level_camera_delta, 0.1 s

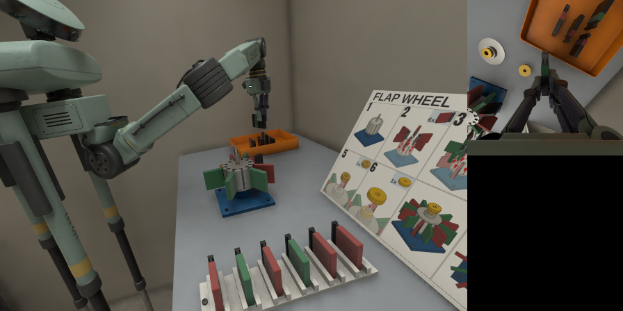R 89 166 878, -1 100 -1, 78 1 62, 11. Base. Camera 349, -5 34 94, 99 14 0

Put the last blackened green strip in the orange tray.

R506522558501534499489
